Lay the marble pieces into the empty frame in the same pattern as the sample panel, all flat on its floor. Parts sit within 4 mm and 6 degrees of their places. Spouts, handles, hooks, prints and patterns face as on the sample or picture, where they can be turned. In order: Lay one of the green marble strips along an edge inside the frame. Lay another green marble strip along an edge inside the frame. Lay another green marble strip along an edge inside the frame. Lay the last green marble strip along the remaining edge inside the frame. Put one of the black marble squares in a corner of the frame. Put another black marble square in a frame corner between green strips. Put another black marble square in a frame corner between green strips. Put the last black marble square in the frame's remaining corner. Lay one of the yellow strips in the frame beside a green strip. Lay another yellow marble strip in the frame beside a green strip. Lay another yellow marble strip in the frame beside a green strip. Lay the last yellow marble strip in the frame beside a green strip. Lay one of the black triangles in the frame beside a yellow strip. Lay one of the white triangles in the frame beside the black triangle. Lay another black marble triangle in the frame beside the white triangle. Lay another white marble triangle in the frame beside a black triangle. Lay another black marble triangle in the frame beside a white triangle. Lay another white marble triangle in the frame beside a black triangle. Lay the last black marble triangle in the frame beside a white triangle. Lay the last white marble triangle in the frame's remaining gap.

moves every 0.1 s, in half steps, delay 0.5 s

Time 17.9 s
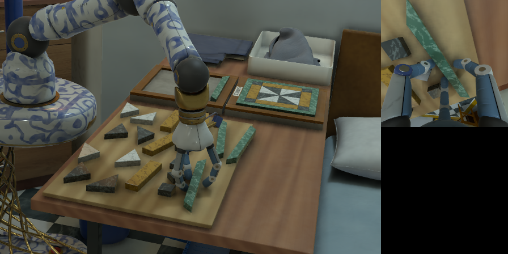C524 R516675568509600499536496407043t500470646i525515646m475515647e474588638

Rt500505498i493496497m507496497
Rt500504498
Ri493496497
Rt500504499i493496497m505498498
Rm505499498
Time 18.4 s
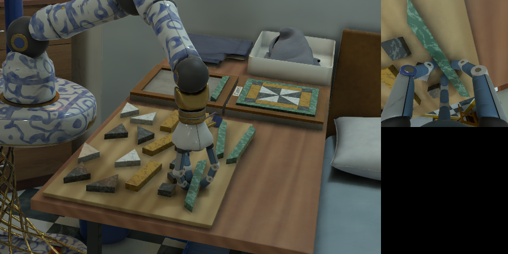C524 R516675568509600499536496407029t500478647i520512648m481510647e474588638

hold
Ri492495497
R500496500
R500484500m505499498e500498506
R499468504500498500500t500504498
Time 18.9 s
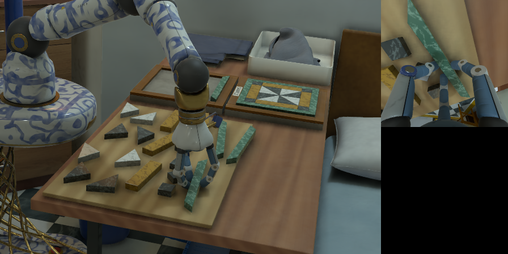C524 R516675568509600499536496407025t500479646i520511647m483508645e474588638

R500454521500494500500i492495496m506499498
R499446543500490500500i491495496
R501460574500484500500i490494496m507499498
R501478600500476500500e483456576
R501490619500472500500i491494496e479456586
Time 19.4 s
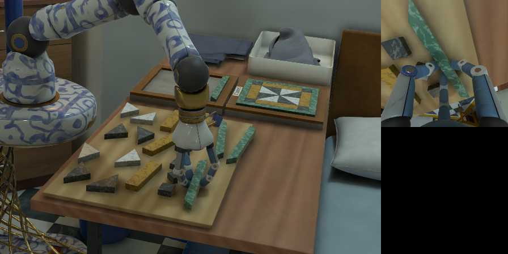C524 R516673568509600499536496407025t500480646i519511647m484507645e474587639

R500496629500470503500m506500498
R501498630501470501500
R501500633501468501500
R500500632501468501500e460470569
